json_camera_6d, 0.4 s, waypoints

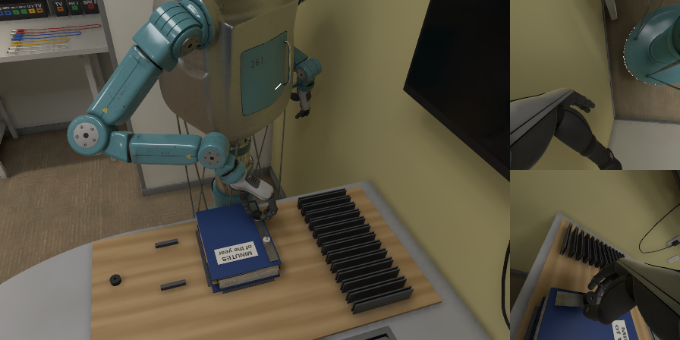R 6 110 1015, -2 75 66, 97 17 -16, 24, tips 12 27 124, 24 68 125, 4 65 124. L 136 -255 1522, -54 3 84, -63 -67 -39, 96, tips 15 12 123, 21 -106 124, 4 -106 125. Base. Camera 1592, 2 -75 -66
{"right": {"position": [0.006, 0.110, 1.015], "rotation": [0.235, -0.638, 0.733, 0.972, 0.171, -0.163], "gripper": 0.024, "thumb": [0.012, 0.027, 0.124], "index": [0.024, 0.068, 0.125], "middle": [0.004, 0.065, 0.124]}, "left": {"position": [0.136, -0.255, 1.522], "rotation": [-0.549, 0.742, -0.385, -0.635, -0.670, -0.386], "gripper": 0.096, "thumb": [0.015, 0.012, 0.123], "index": [0.021, -0.106, 0.124], "middle": [0.004, -0.106, 0.125]}, "base": [0.000, 0.000, 0.000]}

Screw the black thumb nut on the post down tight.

{"right": {"position": [0.005, 0.106, 1.010], "rotation": [0.225, -0.644, 0.731, 0.974, 0.172, -0.148], "gripper": 0.030, "thumb": [0.013, 0.023, 0.123], "index": [0.024, 0.069, 0.125], "middle": [0.006, 0.070, 0.124]}, "left": {"position": [0.136, -0.255, 1.522], "rotation": [-0.548, 0.743, -0.385, -0.637, -0.669, -0.384], "gripper": 0.096, "thumb": [0.015, 0.012, 0.123], "index": [0.021, -0.106, 0.124], "middle": [0.004, -0.106, 0.125]}, "base": [0.000, 0.000, 0.000]}
